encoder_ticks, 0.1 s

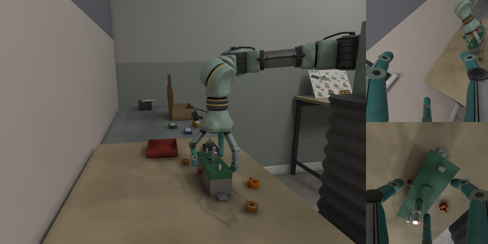R joints 87 33 -95 97 -125 100 36, 512 -153 71, 0 0 -100, -100 3 0, 108, tips 0 -62 147, 54 31 146, -53 31 147. L joints -20 61 41 138 -97 44 -124, 417 309 325, 79 -61 -11, -61 -76 -21, 142, tips 0 82 147, 71 -41 147, -71 -41 147. Torso joints 422. Base. Camera 725 466 337, -18 -96 -23, -98 19 -2
3033,2421,963,3153,626,3186,2453,108,0,-62,147,54,31,146,-53,31,147,1816,2745,2518,3614,949,2553,639,142,0,82,147,71,-41,147,-71,-41,147,422,0,0,2048

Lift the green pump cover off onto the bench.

3028,2420,962,3151,623,3182,2454,108,0,-62,147,53,31,147,-53,31,147,1816,2744,2519,3613,950,2554,637,142,0,82,147,71,-41,147,-71,-41,147,422,0,0,2048
